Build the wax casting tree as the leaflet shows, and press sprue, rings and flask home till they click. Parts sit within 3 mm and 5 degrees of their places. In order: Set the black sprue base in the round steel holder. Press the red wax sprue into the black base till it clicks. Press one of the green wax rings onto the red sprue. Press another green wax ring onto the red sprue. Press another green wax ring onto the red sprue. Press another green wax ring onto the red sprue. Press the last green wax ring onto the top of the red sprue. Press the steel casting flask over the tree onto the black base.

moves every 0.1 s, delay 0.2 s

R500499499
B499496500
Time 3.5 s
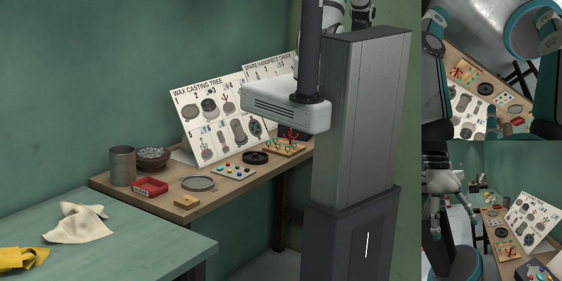C520 R631634780500600500423500436158t500410647i585472647m553573647r447573647l415472647e598499717

B496486500
B493474500
B491467500
B490466500
B492471500
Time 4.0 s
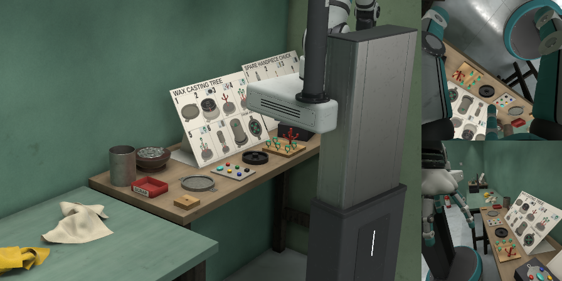C520 R637634783500600500423500436158t500410647i585472647m553573647r447573647l415472647e604499719

B495482500
hold
R495498498
hold
hold
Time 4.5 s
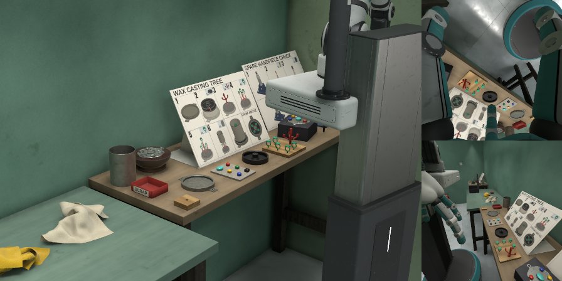C520 R648634788500600500423500436158t500410647i585472647m553573647r447573647l415472647e615499724

hold
hold
hold
hold
R494501499500501500500t500501500i499500500m499499500r501499500l501500500
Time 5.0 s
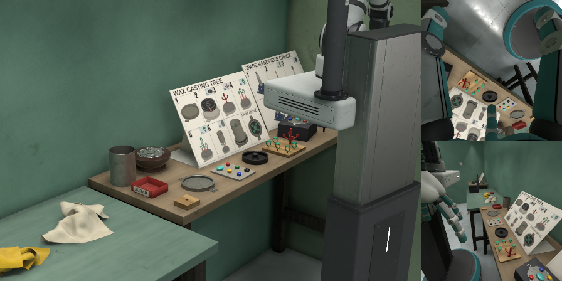C520 R648634788500600500423500436158t500410647i585472647m553573647r447573647l415472647e615499724

R488505499t500505500i495502500m497496500r503496500l505502500
R477509499500502500500t500508500i492503500m495494500r505494500l508503500
R467513498500504500500t500510500i491503500m494492500r506492500l509503500
R458517497500506500500t500510500i491503500m494492500r506492500l509503500
R453520497500507500500t500507500i491503500m494492500r506492500l509503500
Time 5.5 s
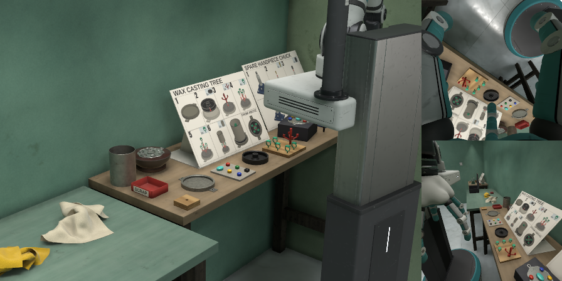C520 R641637788500600500421500438150t500417647i579475647m549567647r451567647l421475647e614499725

R452520498501509500500t500506500i490503500m494492500r506492500l510503500
R452520498501509500500t500505500i490503500m494491500r506491500l510503500
R452520498500509501500t500506500i490503500m494491500r506491500l510503500
R452520498500510501500t500507500i490503500m494491500r506491500l510503500
R452520498501510501500t500508500i489503500m494491500r506491500l510503500
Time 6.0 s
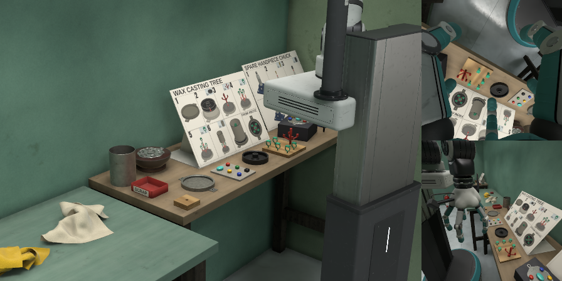C520 R615648787501600500413501451121t500429647i564479647m539554647r461554647l436479647e605500731

R452520497501510501500t500508500i489504500m493491500r507491500l511504500
R453520497500510501500t500508500i489504500m493491500r507491500l511504500
R453520498500509500500t500508500i489504500m493491500r507491500l511504500
R453521498500509500500t500508500i489503500m493490500r507490500l511503500
R453522498500510501500t500509500i489503500m493490500r507490500l511503500
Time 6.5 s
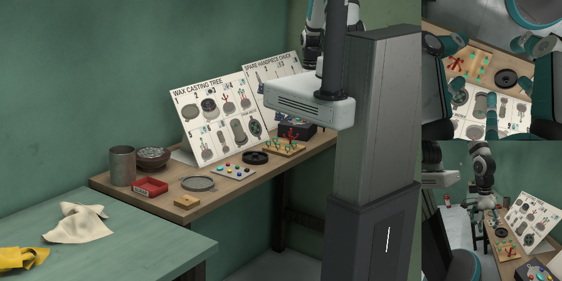C520 R588660786501600500405501469091t500441647i548484647m530541647r470541647l452484647e593506739

R454524498501510501500t500510500i489504500m493490500r507490500l511504500
R455525498501510501500t500511500i489504500m493491500r507491500l511504500
R456526497500510501500t500511499m496495499r504495499l511504499
R458528497500509501500t500511499i494502499m496495499r504495499l506502499
R462530498500508501500t500511500i495501500m497496500r503496500l504501500
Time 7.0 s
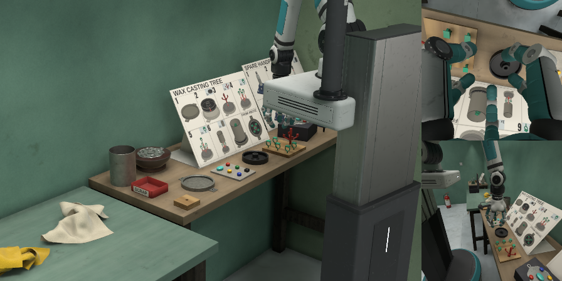C520 R562674785501600500401501487057t500456647i532490647m519527647r481527647l468490647e577515748

R467530499500508501500t500511500i497501500m498497500r502497500
R476528499501507501500t500507497i487504495m493490495r507490495l512504495
R486525499501505501500t500501500i499500500m500499500r500499500l501500500
R494518499500503501500t500501501
R498510499t500506498i494502497m496495497r504495497l506502497
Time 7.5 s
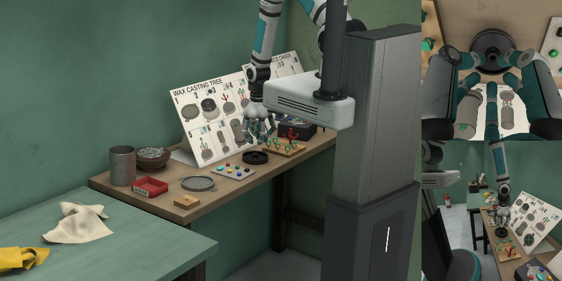C520 R544690784501600500400501502034t500472645i522493645m513519645r486519645l478493645e561530754

R500504500t500500501i503499501m501502501r499502501l498499501
Rt500501500i500500499m499500500r501500500l501500500
Rt500498501i506498502m503505502r497505502l494498502
Ri503499501
Rm502502501r498502501l497499501
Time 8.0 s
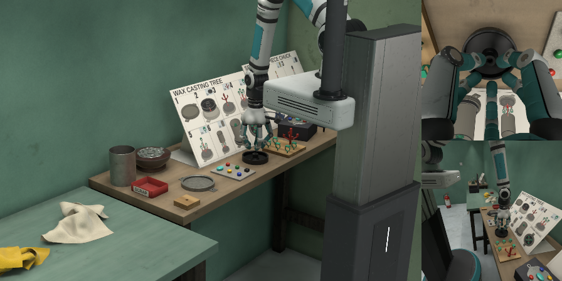C520 R543694784500600500400500504034t500473646i523492645m514520646r486520646l477492646e559535756

Rt500500501
hold
R502498499
hold
hold
hold
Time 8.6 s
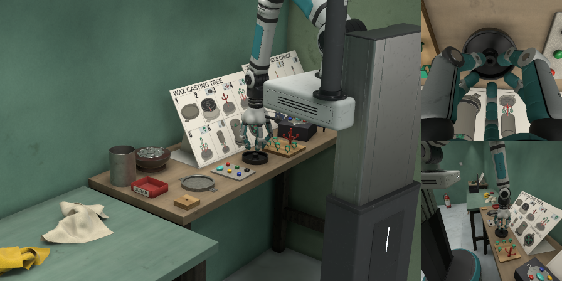C520 R543694784500600500400500504039t500473647i526491646m516522647r484522647l474491647e559535756

R501504500500501500500
R502510501
R503515501
R503517500
R502515500
R501509500t500503500i499501500m499499500r501499500l502501500
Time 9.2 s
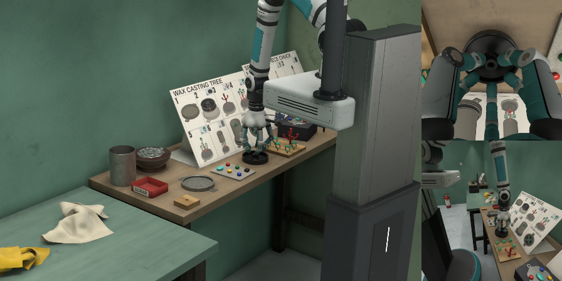C520 R544699784500600500400500504039t500473647i526491646m516522647r484522647l474491647e558540759

R500504500t500506500i496502500m497496500r503496500l505502500
R500502500t500506500l505502500
R501501499t500506500i495501500m497496500r503496500l505502500
Rt500506500i495501500m497496500r503496500l505502500
Rt500506500i495501500m497496500r503496500l505502500
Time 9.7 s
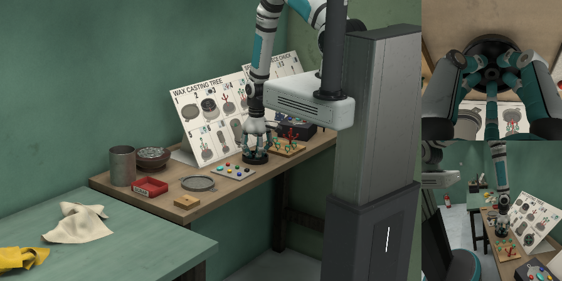C520 R544703785500600500400500504031t500478647i523493646m514520647r486520647l477493647e557543760

Rt500506500i495502500m497495500r503495500l506502500
Rt500500499i495502500m497495500r503495500l506502500
Ri495502500m500499500r503495500l506502500
Rt500507497i494502497m496494496r504495496l506502496
Rt500516493i484506489m489485489r511486489l517506488
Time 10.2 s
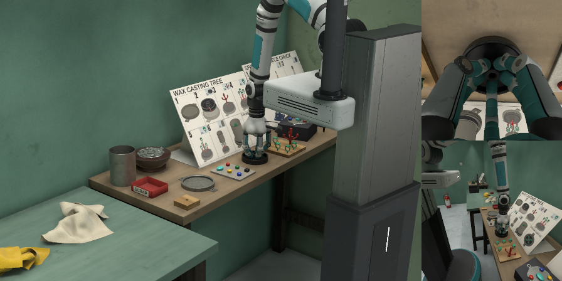C520 R544703784500600500400500504020t500483647i517494647m511515648r490514648l484495648e557543760

Rt500522488i474509481m483477481r516478481l526509480
Rt500523486i472509479m482475478r517475478l528509479
R501498500i473509480
R501493499
R499487498m483475479r516475479l526509480
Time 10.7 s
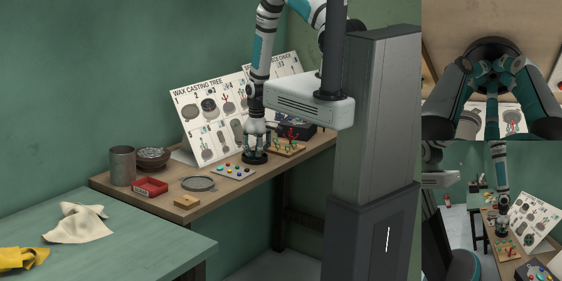C520 R544704784500600500400500504016t500486647i515495646m510514647r491514647l486496646e557543760

R493479492
R485473484
R476474475t500522486i474510481r516475480l526510481
R470478468
R467482464
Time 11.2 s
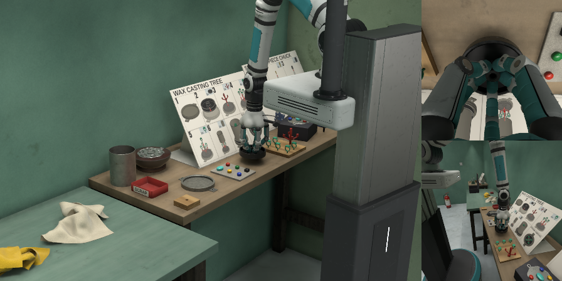C520 R540695781500600500400500504016t500486647i515495646m510514646r491514646l486495646e556535755

R466486463
R466489463
R466490463
R466491463t500522485i475511481m483475480r515475480l525510481
R465493463
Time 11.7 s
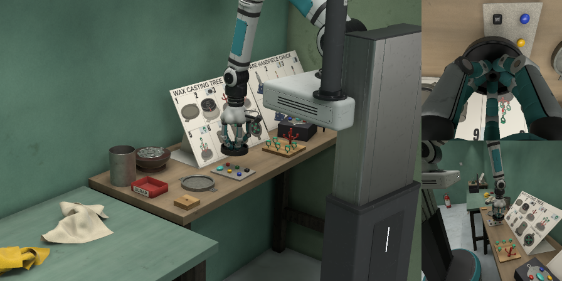C520 R522686762501600500400501504016t500486647i515495646m510514646r491514646l486496646e545527739

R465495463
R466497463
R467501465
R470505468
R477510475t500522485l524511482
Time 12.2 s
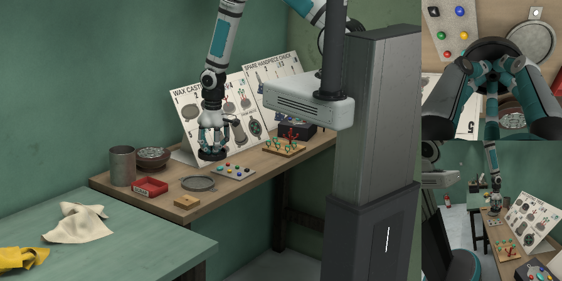C520 R502683741501600500400501504016t500487646i515495646m510514647r491514646l486496646e534526723

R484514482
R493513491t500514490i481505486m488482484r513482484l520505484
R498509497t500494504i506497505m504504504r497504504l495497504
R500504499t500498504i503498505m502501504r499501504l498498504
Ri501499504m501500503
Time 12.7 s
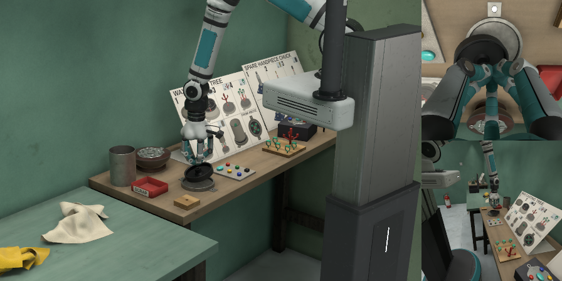C520 R490690729501600500400501504002t500493643i509498642m505508643r494508643l492498642e526532715

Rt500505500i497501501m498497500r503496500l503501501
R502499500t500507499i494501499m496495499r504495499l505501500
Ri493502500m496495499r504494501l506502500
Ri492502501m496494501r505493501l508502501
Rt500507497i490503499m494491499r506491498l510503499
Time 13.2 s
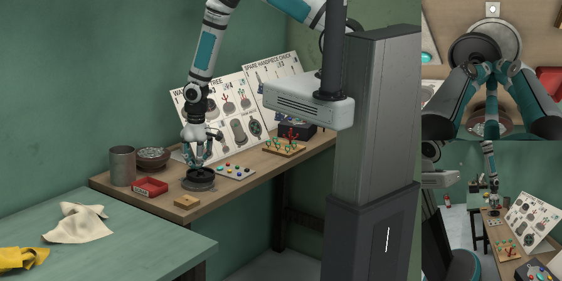C520 R490691728500600500400500504007t500490648i511497648m507510648r493510648l489497648e525533715

R502498501t500507496i492502496m495492497r506492495l509502496
R504496505t500499498i500499497m500499497r500500496l500500497
R507495511t500488499i512496498m507509497r493509496l488496497
R509498515t500484499i519494499m510514497r490514497l483495497
R509502515t500486499i514496498m509512498r491512498l486495498
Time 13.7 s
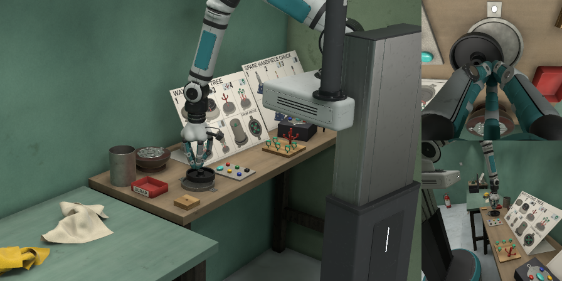C520 R491690730500600500400500504007t500488648i511496650m507509650r493510650l489497650e526532717

R506505509i508497498l491497499
R503506503t500497499
hold
hold
hold
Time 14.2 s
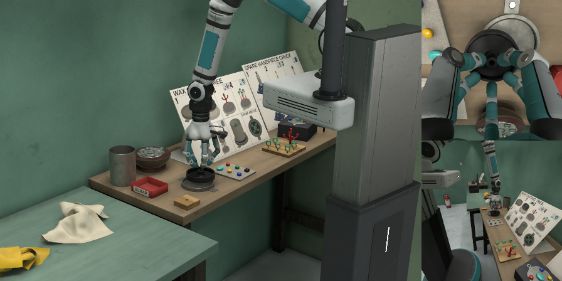C520 R494692735500600500400500504038t500473647i525491647m516522647r484522647l474492647e527534720

hold
R501507500
R501515499
R501516499
R501513500t500502500i498501500m498498500r502498500l502501500
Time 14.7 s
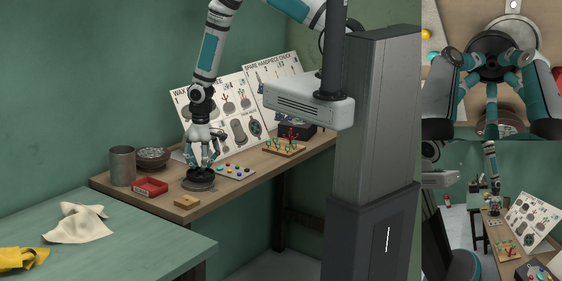C520 R494694735500600500400500504039t500473647i526491647m516522647r484522647l474492647e526535721

R501508500500500501500t500505500i495502500m496496500r503495500l505502500
R501503500t500505500m496495500r503495500
Rt500505500i495502500m497495500r504495500l505501500
Rt500505500i495502500m497495500r504495500l505501500
Rt500505500i495502500m496495500r504495500l505501500
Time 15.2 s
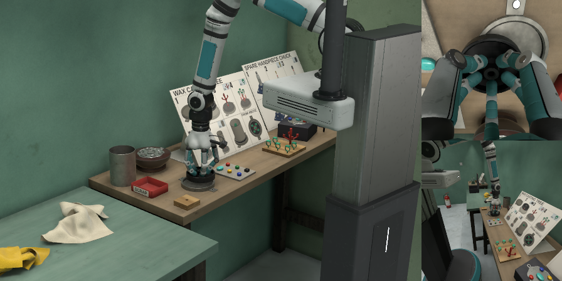C520 R493700735500600500400500504029t500477647i522493647m513518647r486518647l478493647e523540722

Rt500505500i494502500m496495499r504495499l505502500
Rt500500499i494502499m496495499r504494499l506502499
Rt500499499i499500499m499499499r501498499l506502499
Rt500509495i488504493m493490493r507490493l511504493
Rt500518491i478507485m487482485r513482485l520507486
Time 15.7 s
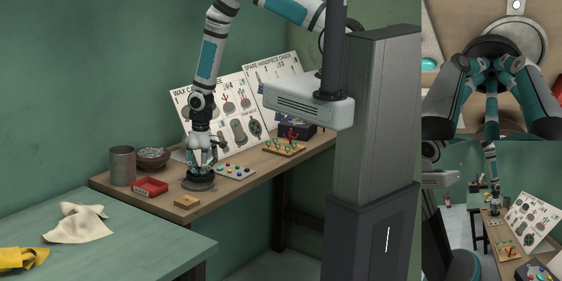C520 R493700735500600500400500504019t500481647i517495648m510513648r490513648l484495648e524540722

Ri477508485m486481485r514482485l521507485
Ri478506486m487482486r513483486l519507487
Rt500515492m487482487r513483487
R502497499
R501495498
R500494497
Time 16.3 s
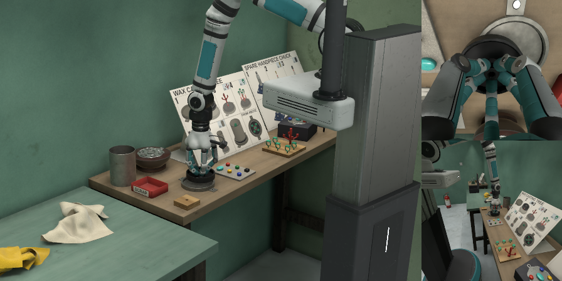C520 R493700735500600500400500504015t500483646i516496647m509512646r491512646l486495646e523540722

R499494494
R498495491
R497496489499500500500t500516491i476506485m486481485r514483486l520507487
R497498489t500518490i474507483m484479483r516480484l523507485
R498499490t500520488i471507480m482477480r517478481l525508482
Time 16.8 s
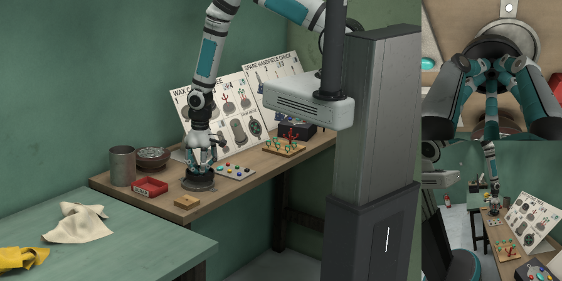C520 R493698732500600500400500504015t500483646i516495647m509512647r491512646l486495646e524538720

R499501492i470508479m482476479r518477480l526509481
R500502495499500500500
R500502498t500521487
R501503499500500500500
R501504499
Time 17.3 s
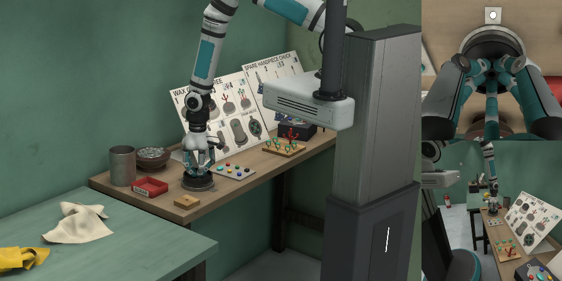C520 R491698728500600499400500504015t500483646i516496646m509512646r492512646l486495646e522539717

R501504500
R502504500
R502503500
R501502500
R501502500
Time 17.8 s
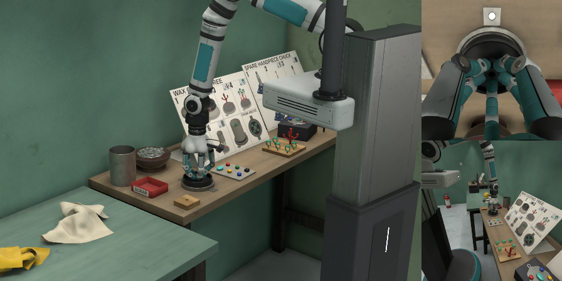C520 R491701727500600498400500504015t500483646i516496646m509512646r492512646l486495646e521542717

hold
Ri470506479
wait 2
Rt500511494i484504491m491487491r510488491l514505491
Rt500501500i500501500m500499500r500499500l501500500
Rt500499500i501500500m500501500r500501500l499500500
hold
Rt500499499i500500499m500500499r500500499l500500499
Rm500500499r500500499l499500499
R501499500t500495499i504498499m503504499r497504499l495498499
Rt500492500i507497500m506508500r494508500l491497500
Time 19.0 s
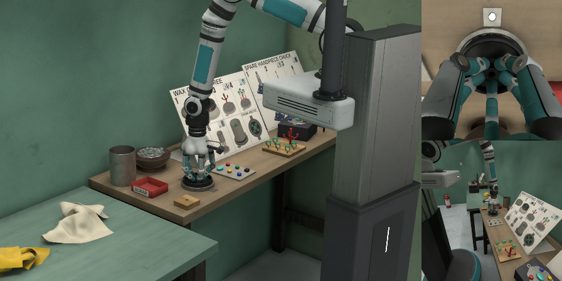C520 R491702727500600499400500504020t500481646i518495647m510514647r490514647l483494646e521542717

Ri507497500m505507500l493498501
Rt500498501i504498501m503504501r497504501l496499501
Ri501499500m501501500
hold
hold
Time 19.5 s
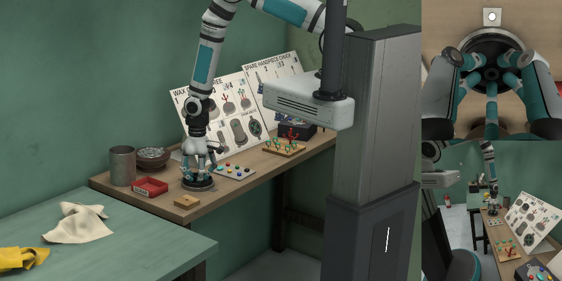C520 R491702727500600499400500504036t500474647i525492647m515521647r485521647l476492646e521542717

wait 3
R502494500
R502486501t500502500i499500500m499499500r501498500l501501500
R505476504t500505500i496501500m497496500r503495500l504502500
R510469509t500505500
R519467518t500504500i496502500m497496500l505501500
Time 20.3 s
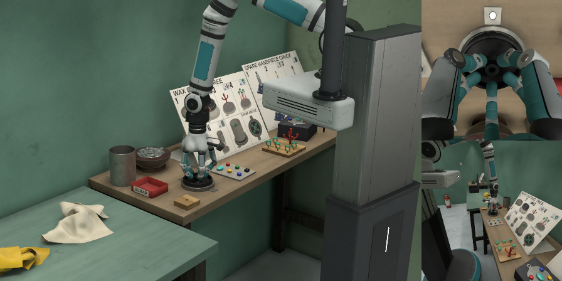C520 R491698728500600499400500504034t500476647i524492646m515521646r485520647l476492647e522540717

R527469526t500503499i496501499m498497499r503496498l504501499
R532475531t500507496i490503495m494492495r507491494l510503495
R534480533t500499500i499500500m500499500r501500500l501500500
R535485535t500498501
R536488535501501500500r497504503
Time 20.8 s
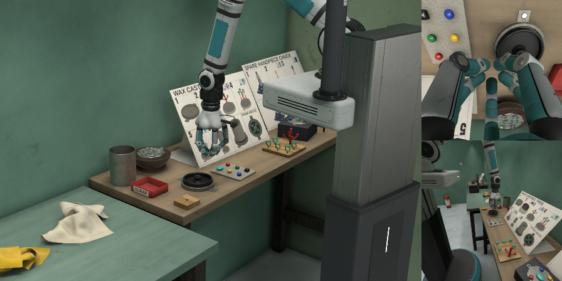C520 R504683741500600498400500504015t500484645i515495644m509513644r492512644l485495644e534525723

R536490535
R537491536
R536493537
R537494536l499500500
R537495536
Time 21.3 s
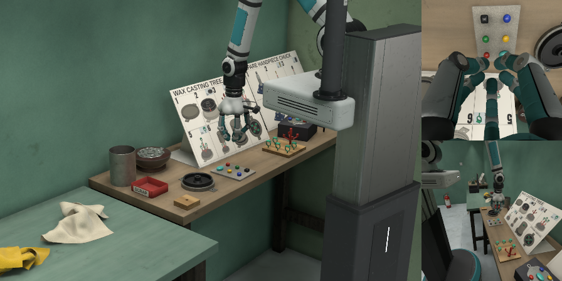C520 R523677761499600499400499505022t500481646i518494646m512515646r489515647l482494646e548519734

R537496536501501499500
R536497536
R536497536
R537497536
R537498536
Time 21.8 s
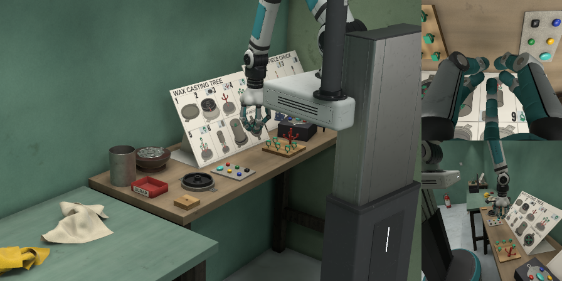C520 R545675783500600499400500506022t500481646i518494646m512515646r489515647l482494646e565519747

R537499536501501500500
R536500536
R536501536
R536503535
R535506534
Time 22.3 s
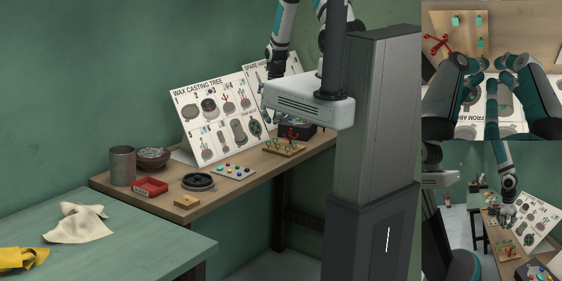C520 R563675801499600499400499507022t500481646i518494646m512515646r489515647l481494646e576522754

R532508531
R525511524
R518513517501501500500
R510511509
R504508503
